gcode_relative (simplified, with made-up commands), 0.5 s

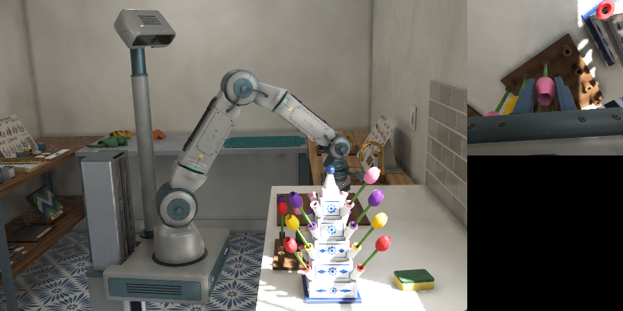R 519 183 1064, 0 0 -100, -43 -90 0, 28. Base. Camera 477 -1297 1608, -18 96 -23, 98 17 -4

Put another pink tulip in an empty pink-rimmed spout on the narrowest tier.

G91 G1 X-1.3 Y-3.8 Z71.8 A0.9 B-0.3 C0.0 S24.3
